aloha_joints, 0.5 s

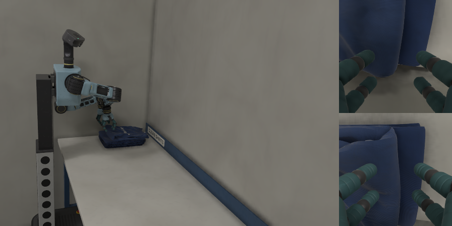R joints 76 -11 -114 78 -111 65 97, 366 133 950, 16 5 -99, -99 -3 -16, 42, tips 19 -29 131, 19 29 131, -19 29 131, -19 -29 131. L joints -18 7 4 125 3 -96 2, 361 294 950, 21 9 -97, -98 -3 -21, 46, tips 18 31 131, 19 -32 131, -19 -31 131, -19 32 131. Torso joints 879. Base. Camera -146 -2070 1750, 40 87 -27, 91 -40 9
[-0.306, 0.128, 0.074, 2.181, 0.058, -1.670, 0.032, 0.42, 0.018, 0.031, 0.131, 0.019, -0.032, 0.131, -0.019, -0.031, 0.131, -0.019, 0.032, 0.131, 1.322, -0.192, -1.988, 1.366, -1.930, 1.135, 1.685, 0.37, 0.019, -0.029, 0.131, 0.019, 0.029, 0.131, -0.019, 0.029, 0.131, -0.019, -0.029, 0.131, 0.879, 0.000, 0.000, 0.000]

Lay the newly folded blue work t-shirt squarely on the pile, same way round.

[-0.318, 0.125, 0.081, 2.113, 0.077, -1.633, 0.023, 0.42, 0.018, 0.031, 0.131, 0.019, -0.031, 0.131, -0.019, -0.032, 0.131, -0.019, 0.032, 0.131, 1.271, -0.215, -2.025, 1.317, -1.968, 1.097, 1.695, 0.37, 0.019, -0.029, 0.130, 0.019, 0.028, 0.131, -0.019, 0.029, 0.131, -0.019, -0.029, 0.131, 0.879, 0.000, 0.000, 0.000]
